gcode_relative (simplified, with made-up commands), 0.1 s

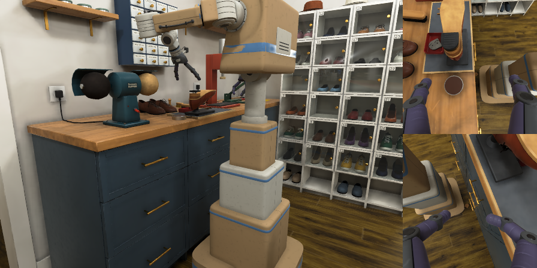R 264 -311 1032, 17 47 -87, 94 -35 0, 57, tips 0 -40 143, 0 34 137. L 371 64 1134, 0 -57 -82, -100 0 0, 126, tips 0 75 146, 0 -74 147. Base. Camera -510 1153 1135, 57 -79 -22, -81 -59 0

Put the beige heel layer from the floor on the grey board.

T1 G91 G1 X-11.6 Y-3.4 Z-19.1 A-0.4 B0.5 C-2.0 S54.7
T1 M100 (thumb) 0.0 1.2 2.2
T1 M100 (index) 0.0 -5.6 -0.7
